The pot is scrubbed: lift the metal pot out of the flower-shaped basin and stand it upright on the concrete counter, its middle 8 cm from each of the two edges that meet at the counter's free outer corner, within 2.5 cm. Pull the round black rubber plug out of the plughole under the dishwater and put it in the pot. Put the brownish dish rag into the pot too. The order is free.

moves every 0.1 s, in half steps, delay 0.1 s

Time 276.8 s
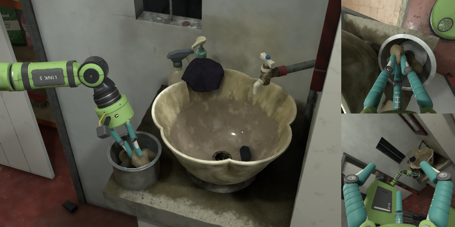C542 R457573301537507593587532463102e401630250 L467704439536588469410524462013e377649451

L496528507505502504500
hold
L499504502
hold
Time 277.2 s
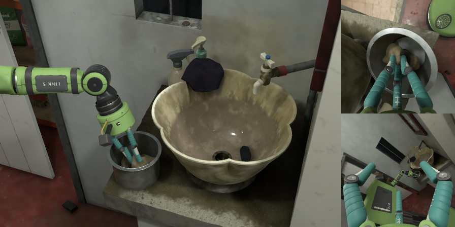C542 R457573300537507593587532463102e401630250 L466710441534590472410522463013e378649450

hold
L500500500
hold
hold
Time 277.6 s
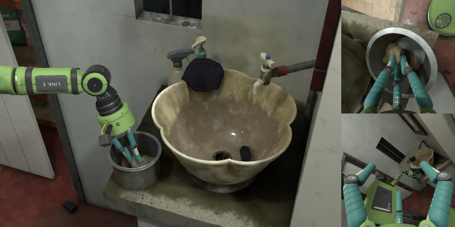C542 R457573300537507593587532463102e401630250 L466710441534590472410522463013e378649450

hold
L500500500499502502505
hold
L500500500500500500517
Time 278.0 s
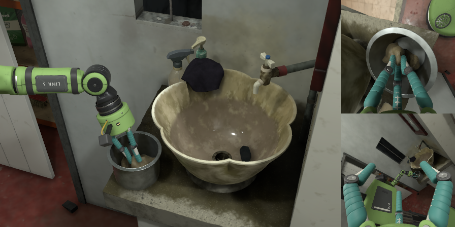C542 R457573300537507593587532463102e401630250 L466710441534590472410522463014e378649451

L500498500
L500494500500500500518e497504495
L497482500500500500500
L496468499
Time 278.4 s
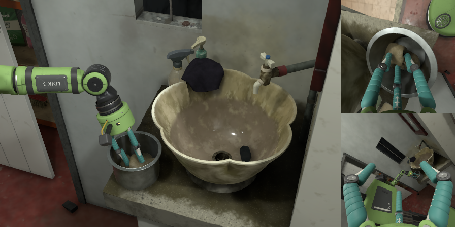C542 R457573300537507593587532463102e401630250 L466710441533590471410522464042e378649450

L493448499
L490430500
L487414497
L484404497498500499521
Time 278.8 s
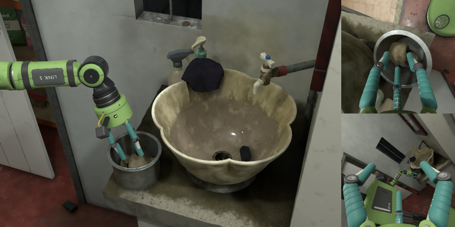C542 R457573300537507593587532463102e402630250 L465702441534590472410522463045e376648452

L483398496497500497500e483474517
L483398496497500497526e483476514
L483408496497500497500
L486426499497500497500
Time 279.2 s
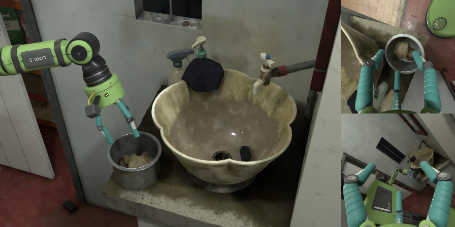C542 R457573300537507593587532463102e402630250 L462685440535589471410523463076e373643455

L491456498
hold
L500496500
hold
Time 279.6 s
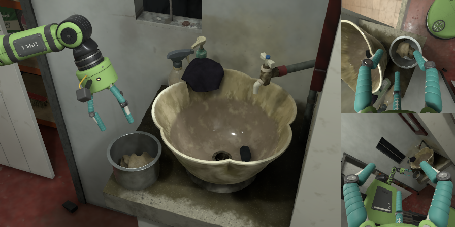C542 R457573300537507593587532463102e401630250 L460675440536588470410524463075e372640457

hold
hold
hold
hold
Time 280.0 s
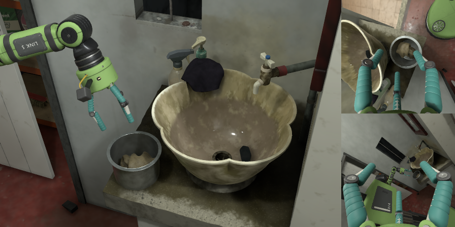C542 R457573300537507593587532463102e401630250 L460675440536588470410523463075e372640457

hold
hold
hold
hold
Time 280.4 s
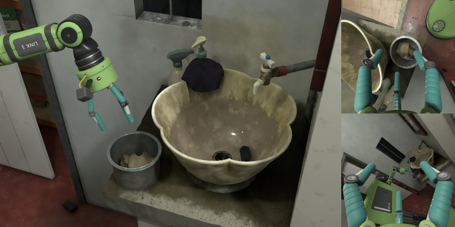C542 R457573300537507593587532463102e401630250 L460675440536588470410523463075e372640457

hold
hold
hold
hold
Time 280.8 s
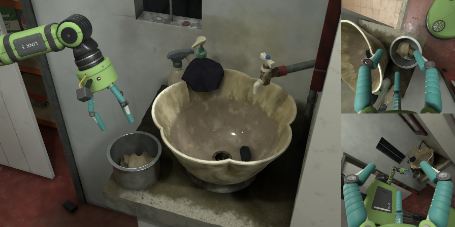C542 R457573300537507593587532463102e401630250 L460675440536588470410524463075e372640457

hold
hold
hold
hold
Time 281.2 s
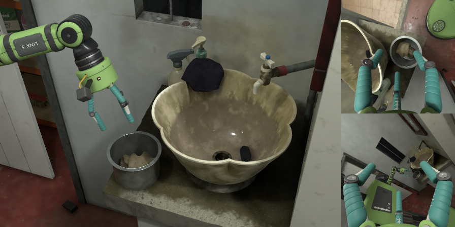C542 R457573300537507593587532463102e401630250 L460675440536588470410524463075e372640457

done
